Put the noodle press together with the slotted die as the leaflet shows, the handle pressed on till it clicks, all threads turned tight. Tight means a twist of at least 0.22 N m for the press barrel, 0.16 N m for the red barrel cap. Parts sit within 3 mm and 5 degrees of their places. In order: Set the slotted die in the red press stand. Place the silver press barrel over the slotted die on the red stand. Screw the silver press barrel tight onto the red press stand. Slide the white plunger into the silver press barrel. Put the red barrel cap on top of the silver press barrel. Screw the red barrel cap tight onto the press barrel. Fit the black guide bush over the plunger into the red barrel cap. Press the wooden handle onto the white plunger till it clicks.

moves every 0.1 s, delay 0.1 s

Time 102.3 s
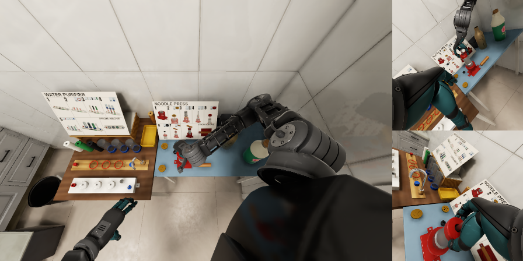C563 R483679305501600499434501575051t515514624i524579625m506580625r490543556e574617337 L437652231500600500473500404096t515512623i521394624m504394625r487393622e448615122 E440563

R500501499499499500500t500497500i500503500m500503500
R500501499499486500500t501495500i500506500m500505500
R500501500500471500500t501492500i500509500m500509500r500498505e511473516
R500500501500457500500t501495500i500506500r500499505
R499499501500450500500m500503500r500499505
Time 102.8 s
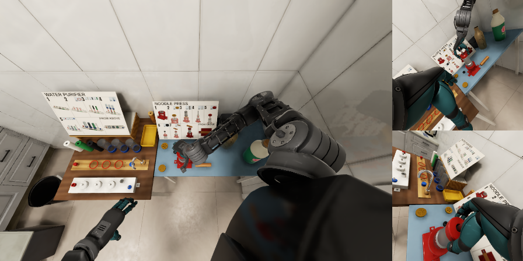C563 R483680304501600499422502562063t515508624i524586626m506586625r490542557e576613340 L437652230500600500473500404096t515512623i521394624m504394625r487393622e448615122 E440563

R500499501500451501500m500499500r500499505
R500499500499455501500i500499500r500499505
R500499500499459501500
R499499501499464501500e491478510
R500499501499467500500e485478511
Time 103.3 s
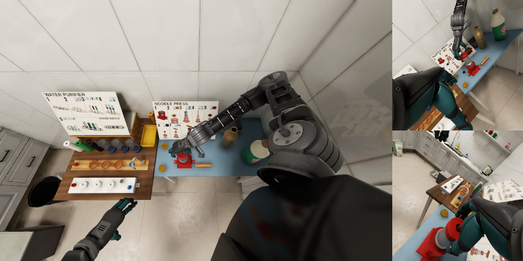C563 R483679304502600501401502483068t515505624i524588626m506588625r490540565e580596347 L437652231500600500473500404096t515512623i521394624m504394625r487393622e448615122 E440563

R500499501499469500500e482480510
R500499501499469500500
R499499501499470500500
R500500500499470500500
R500500499499468501500
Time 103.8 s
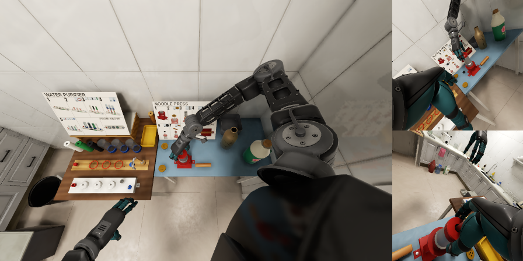C563 R483680305501600501426501433068t515505624i524588626m506588625r490541566e572589351 L437652231500600500473500404096t515512623i521394624m504394625r487393622e449615122 E440563

R500499500499460501500e475506501
R500499500500451500500
R499499500500446500500
R500499499500445500500
R500500500500444500500e453506493
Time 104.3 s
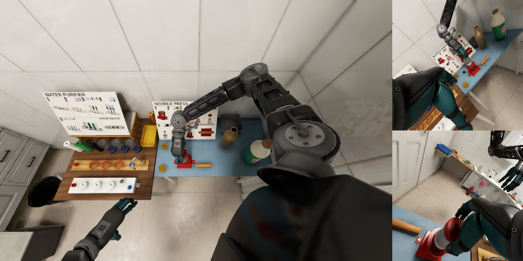C563 R483679305500600500494500400068t515505624i524588626m506588625r490541566e558593351 L437652231500600500473500404096t515512623i521394624m504394625r487393622e448615122 E440563

R500500500500444499500
R500500501501444499500
R501501501501444500500e459500488
R500500501501444500500e459493488
R500500501501445500500
